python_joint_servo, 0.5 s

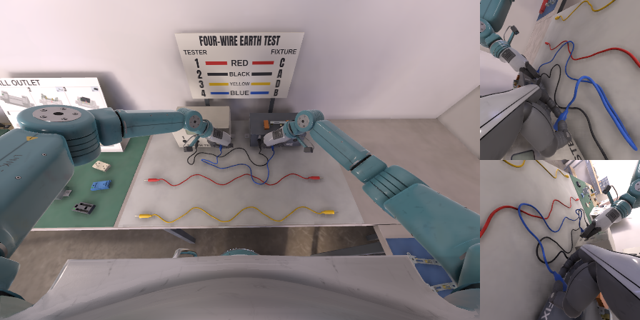R joints 49 25 -48 71 66 -61 -72, 568 -146 36, 34 -11 -93, 0 99 -12, 2, tips 17 34 106, 19 57 108, 7 45 62. L joints 82 21 -109 66 106 -30 -64, 570 76 37, 33 10 -94, 3 99 12, 2, tips 18 -34 106, 18 -57 107, 7 -45 62. Torso joints 346. Base. Head -1 56. Camera 126 -1 588, 56 -1 -83, -1 -100 0
right.servo_j([0.863, 0.439, -0.846, 1.243, 1.154, -1.061, -1.265])
right.gripper.move(0.002)
right.move_thumb(0.017, 0.034, 0.106)
right.move_index(0.019, 0.057, 0.108)
right.move_middle(0.007, 0.045, 0.062)
left.servo_j([1.429, 0.367, -1.909, 1.156, 1.846, -0.526, -1.121])
left.gripper.move(0.002)
left.move_thumb(0.018, -0.034, 0.106)
left.move_index(0.018, -0.057, 0.107)
left.move_middle(0.007, -0.045, 0.062)
torso.move(0.346)
base.move(0.000, 0.000, 0.000)
head.move(-0.011, 0.976)

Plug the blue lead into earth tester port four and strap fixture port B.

right.servo_j([0.883, 0.423, -0.846, 1.194, 1.186, -1.073, -1.332])
right.gripper.move(0.000)
right.move_thumb(0.018, 0.045, 0.101)
right.move_index(0.021, 0.046, 0.101)
right.move_middle(0.007, 0.045, 0.064)
left.servo_j([1.404, 0.355, -1.860, 1.098, 1.890, -0.575, -1.230])
left.gripper.move(0.000)
left.move_thumb(0.020, -0.057, 0.092)
left.move_index(0.023, -0.036, 0.091)
left.move_middle(0.007, -0.045, 0.063)
head.move(-0.014, 0.976)
